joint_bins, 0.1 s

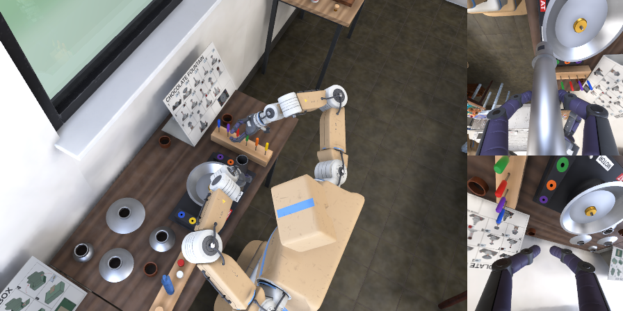R joints 129 65 -99 123 -68 3 38, 453 -301 267, 58 27 -77, -42 91 0, 14, tips 0 -16 146, 0 15 146. L joints 128 -3 -98 88 -40 28 24, 336 -146 294, 0 -59 -81, 100 0 0, 37, tips 0 27 145, 0 -27 146. Torso joints 434. Base. Camera 73 515 1647, 21 -46 -87, -87 -49 5

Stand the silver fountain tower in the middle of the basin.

128 128 128 129 128 128 128 29 128 128 128 128 128 128 128 128 128 128 128 128 128 45 128 128 128 128 128 128 128 143 131 128
